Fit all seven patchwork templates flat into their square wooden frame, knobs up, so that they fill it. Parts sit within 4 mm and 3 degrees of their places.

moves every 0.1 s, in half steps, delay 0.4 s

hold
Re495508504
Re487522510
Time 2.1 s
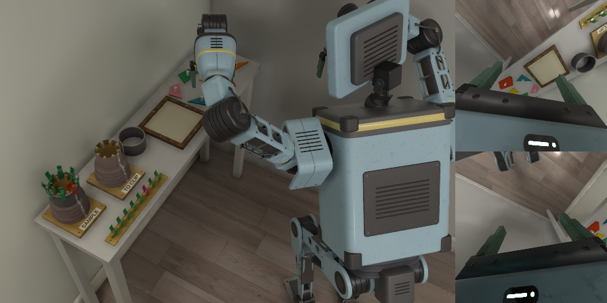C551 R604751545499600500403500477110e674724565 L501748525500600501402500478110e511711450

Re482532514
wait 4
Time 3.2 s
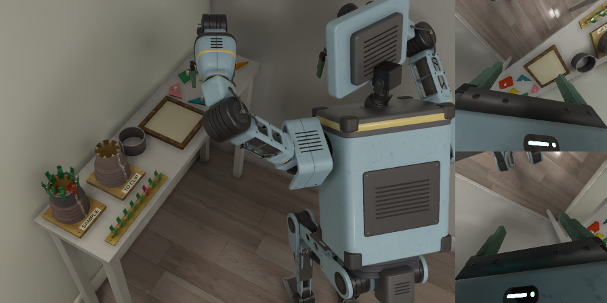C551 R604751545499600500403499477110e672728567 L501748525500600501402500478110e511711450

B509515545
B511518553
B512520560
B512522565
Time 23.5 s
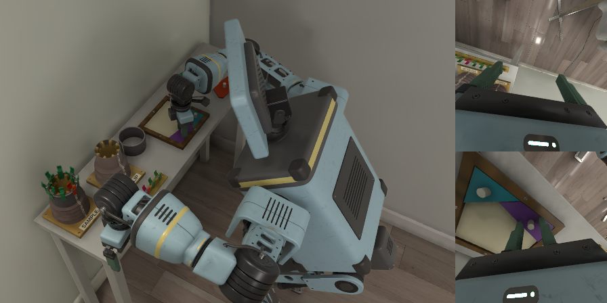C551 R475811527499600500541500409032e530764582 L455748379499600501463500407110e522711344

R532494566500520500500
R540498580500524500500
R545500589500528498500e576500546
R545500591500528498500e580498542
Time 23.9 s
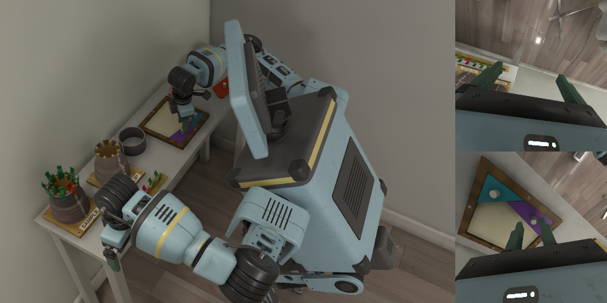C551 R477803530499600499538500407032e532760584 L455748379499600501463500407110e522711345

R545500591500528500500
R545502593500528500500
R545500593500528498500
R545500591500528498500
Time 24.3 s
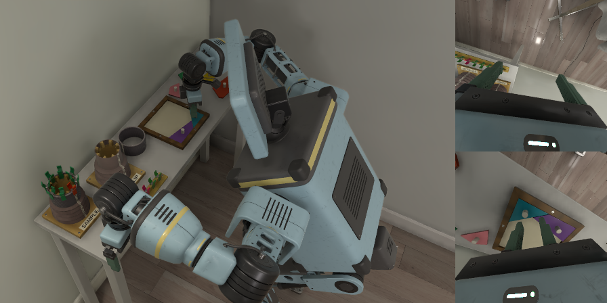C551 R485803547499600499521500402032e546760593 L455748379499600501463501407110e522711345

R545500591500528500500
R545500591502526500500
R545500591502526500500e562498507
R545500591500528500500
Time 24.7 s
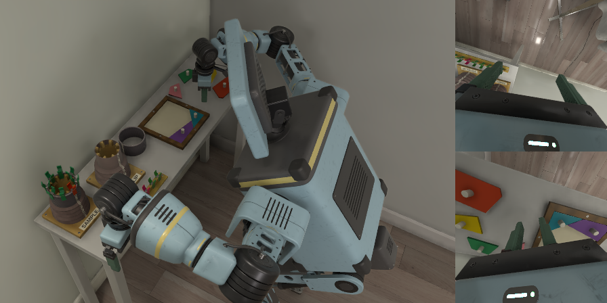C551 R495803567499600499499499400032e564762601 L455748379500600501463501407110e522711344

R545500591500528500500
R545500591500528498500
R543500590500528500500
R545500591502528500500
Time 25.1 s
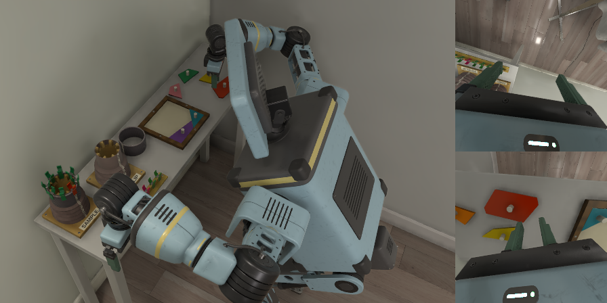C551 R505803587499600500479500402032e579763603 L455748379499600501463501407110e522711344

R543504585502526500500
R538510576500524500500
R529516560500518500500
R518518539502512498500
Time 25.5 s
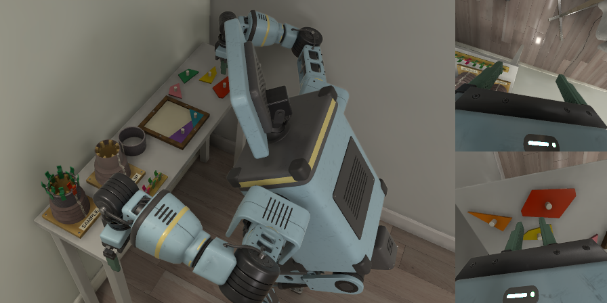C551 R514803608499600499458499409032e590764604 L455748379499600501463501407110e522711344

R511514521502506498500
hold
hold
hold
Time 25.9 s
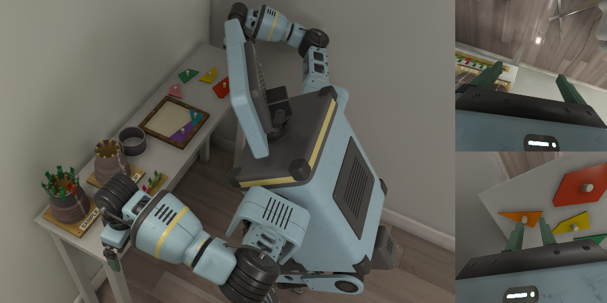C551 R523805624499600499443499418032e596765603 L455748379499600501463501407110e522711344

R498510500
R498520498
R500524498
R500526500500500502500
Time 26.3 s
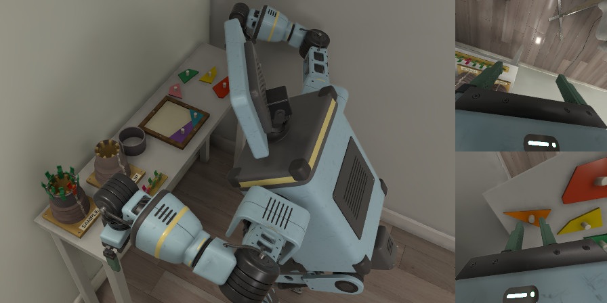C551 R524806627500600500440500420032e596766603 L455748379499600501463500407110e522711344

R500522500
R500514500
hold
hold
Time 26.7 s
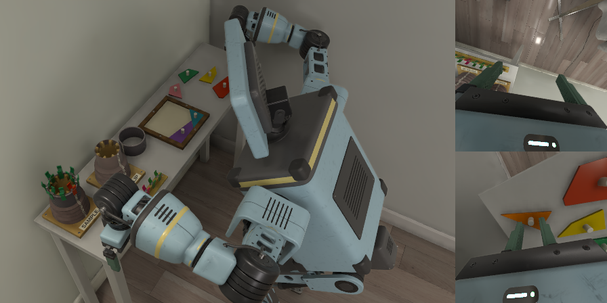C551 R524810627500600500440500420032e597766603 L455748379499600501463500407110e522711344

R500500500500500500468
hold
hold
hold
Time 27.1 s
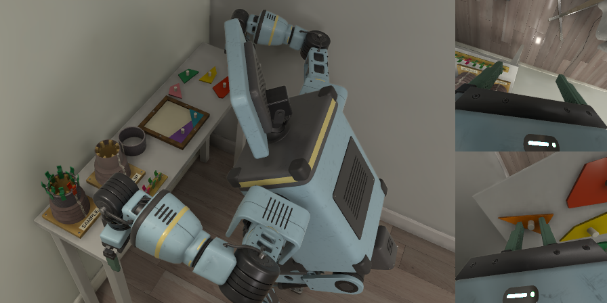C551 R524813627499600500440499420032e597767603 L455748379499600501463500407110e522711344

hold
hold
R498490500
R498476498
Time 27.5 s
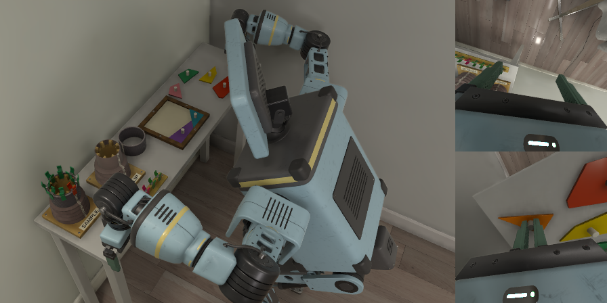C551 R524813627499600500440499420011e597767603 L455748379499600501463500407110e522711344

R496458496
R492446492500498500500
R479452477500494500500e480484503
R464470460500490500500e472484502 Le500498500
R449486443500484498500
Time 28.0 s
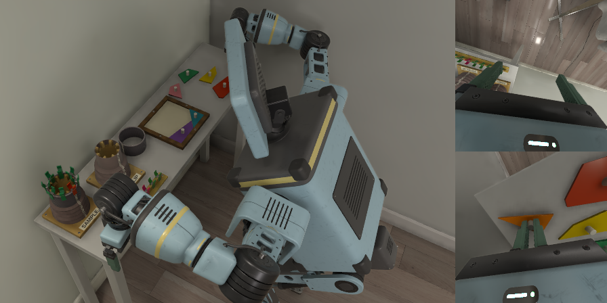C551 R524811627499600500440499420011e597767603 L455748379499600501463500407110e522711344

R440496433500482498500
R432500426500480500500
R432500424500480502500
R432500422498480502500e438490497
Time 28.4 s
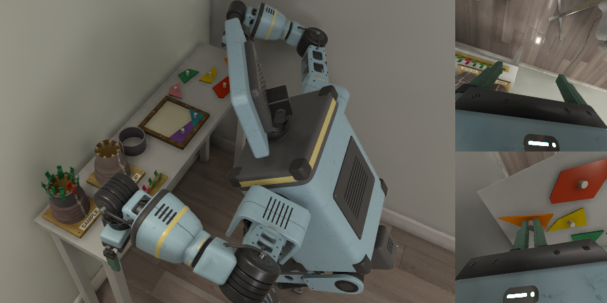C551 R519801622498600500444499417011e593764603 L455748379499600501463500407110e522710344

R432500424498480500500
R432498424500480500500
R432498424500480500500
R432502424500480500500
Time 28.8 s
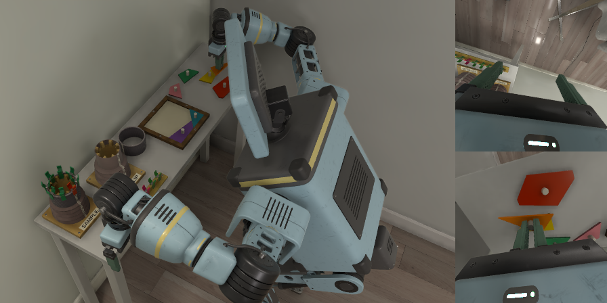C551 R505801606499600500457500410011e581763604 L455748379499600501463500407110e522710344

R432502424500480500500e423492474
R432500424500480502500e424492470
R432500424500480502500e426492466
R434502424500478500500e424492460
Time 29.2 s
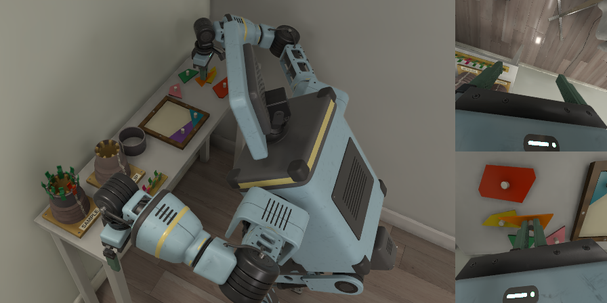C551 R490800589499600500471500404011e565762601 L455748379499600501463500407110e522711345

R432498424500478500500
R432500424500480502500
R432500424500480502500
R434500424500480500500
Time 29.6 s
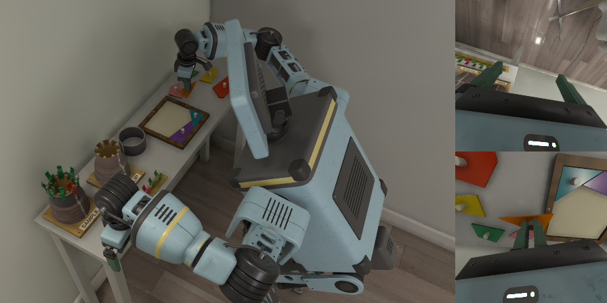C551 R475801572499600500486500401011e548760594 L455748379500600501463500407110e522711345

R436500426500482500500
R445504439500484502500e449494443
R459508452500486502500e462494454
R474520471
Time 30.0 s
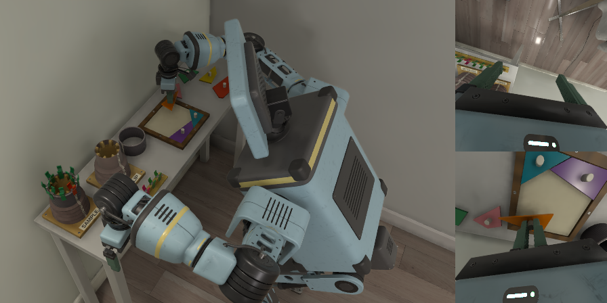C551 R460801555499600500503500400011e531759583 L455748379500600501463500407110e522711345

R487532485500496500500
R496532496
R500522500
hold
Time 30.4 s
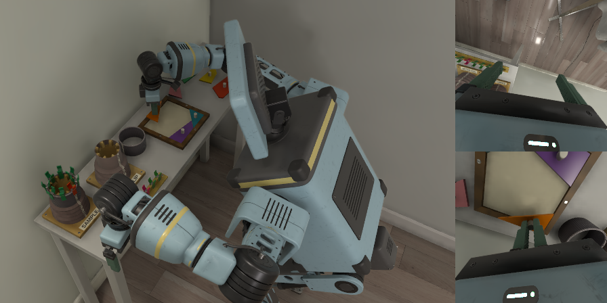C551 R448802541499600500515500401011e519759570 L455748379500600501463500407110e522711345

hold
R500500500
hold
hold
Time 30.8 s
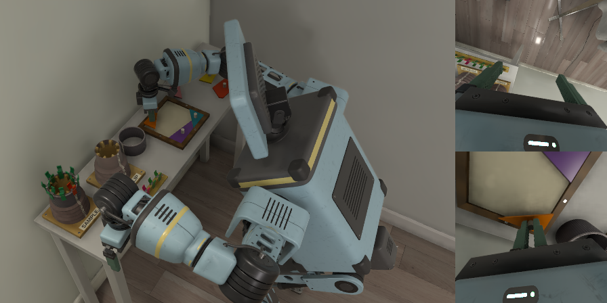C551 R447808539499600500517500401011e518762568 L455748379499600501463500407110e522711345

R500504500
R498508500
R498510502
R500510500
R498508500
R496506500
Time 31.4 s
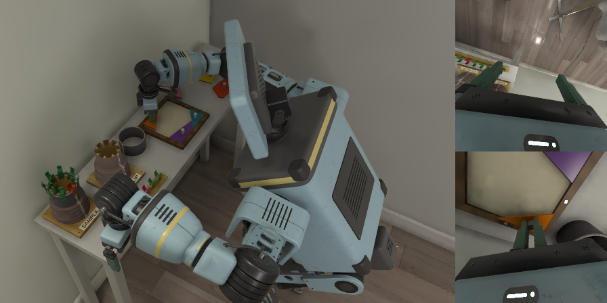C551 R447809539500600499517500401011e518762569 L455748379499600501463500407110e522711345

R496504500
R498504498
hold
hold
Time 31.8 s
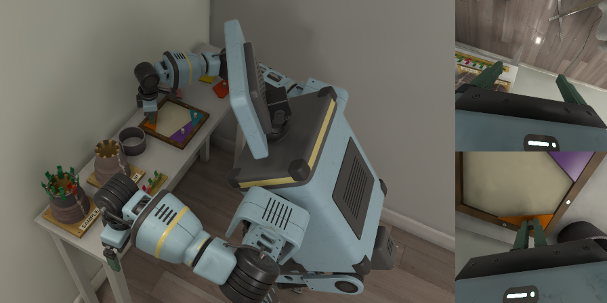C551 R446811539500600499517499401011e518763568 L455748379499600501463500407110e522711345

hold
R500500500500500500521
hold
hold
hold
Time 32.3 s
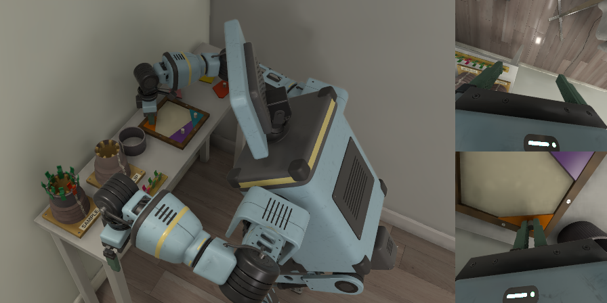C551 R446811539499600499517500401011e517764568 L455748379499600501463500407110e522711345

R500494500
R500484500
R502470504
R505460510500504500500
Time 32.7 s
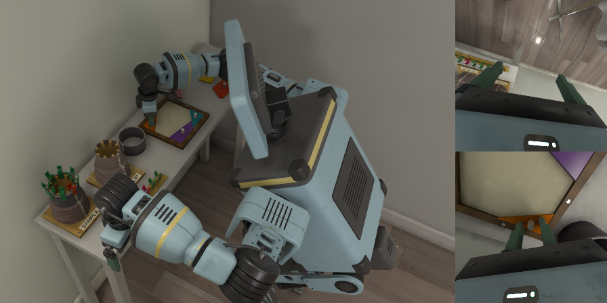C551 R446811539499600499517500401032e517764568 L455748379499600501463500407110e522711345

R515464523498508500500
R528482542498512500500e532488538
R539494562500516500500
R544498577500522500500
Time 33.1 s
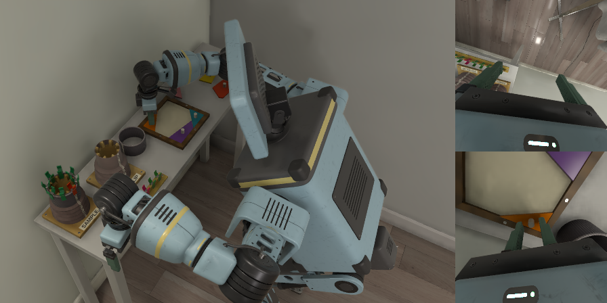C551 R446808539499600500517500401032e518762568 L455748379499600501463500407110e522711345

R545500585500524500500
R545500591500524500500
R543500592500524498500e556500545
R541500592500524498500e554498539
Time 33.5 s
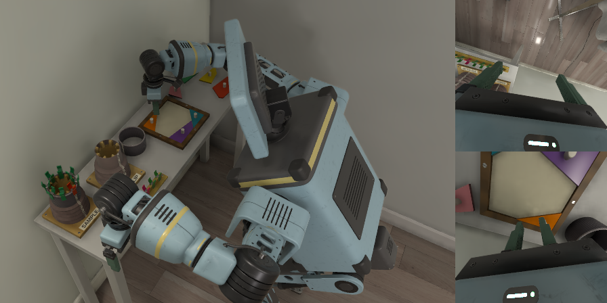C551 R451803548499600499508499400032e524759575 L455748379499600501463501407110e522711344

R537500592500524500500e546496533
R535500594500524500500
R533500596500524500500
R529502598500524500500
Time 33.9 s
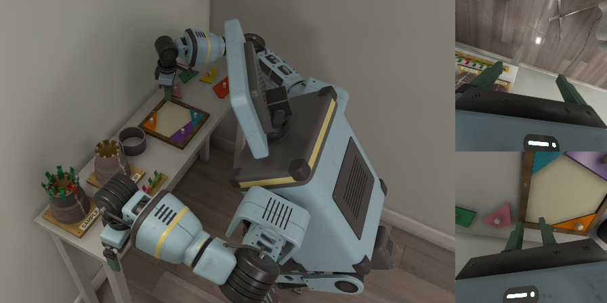C551 R461803567499600499490499401032e536760587 L455748379500600501463501407110e522711345

R525504594502522500500
R521510583502520498500
R514514567500516500500
R508518542500510500500
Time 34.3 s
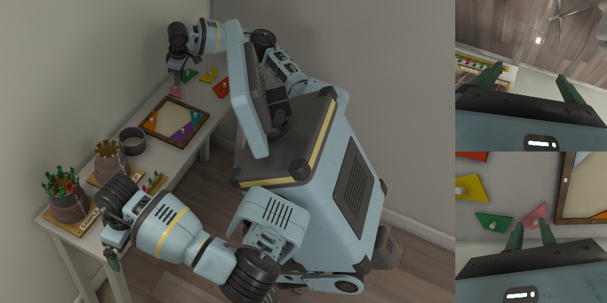C551 R469803588499600499471499404032e546761593 L455748379499600501463501407110e522711344

R505514522
R502506508502502500500
hold
R500500500
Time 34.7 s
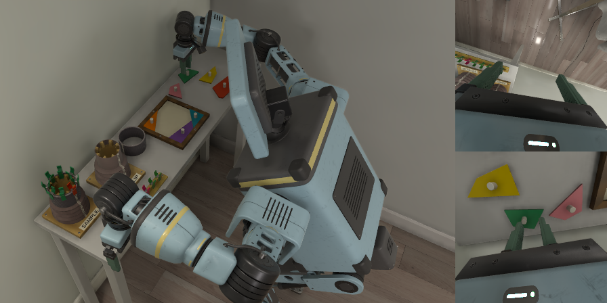C551 R473805607499600499457499410032e549762595 L455748379499600501463501407110e522711344

hold
R500506500
R502514500
R502522500e506502502
